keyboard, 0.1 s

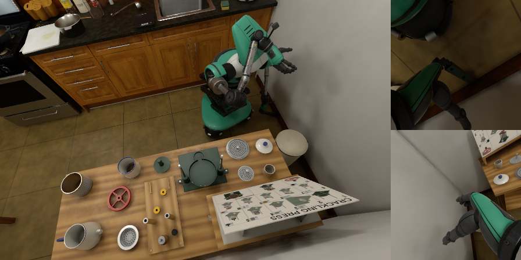R 456 659 789, 92 37 11, 0 27 -96, 96, tips 15 -12 123, 21 106 124, 4 106 125, -13 107 122, -28 104 102. L 643 1559 1150, 79 59 16, 58 -80 12, 96, tips 15 36 106, 21 -130 107, 5 -132 107, -12 -131 105, -31 -125 83. Base. Camera 1762, -7 86 50, 100 9 0

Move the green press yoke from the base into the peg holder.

L> d3 r4 w1
